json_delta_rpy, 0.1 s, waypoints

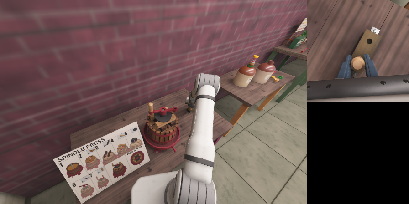R 702 -323 56, 35 -24 -91, -57 -82 0, 26. Base. Camera 5 137 833, 72 -11 -69, -15 -99 0

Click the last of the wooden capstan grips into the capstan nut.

{"arm": {"position": {"x": -0.3, "y": 0.1, "z": 0.6}, "rotation": {"roll": -0.2, "pitch": -0.1, "yaw": 0.6}, "grip": 0.00}}
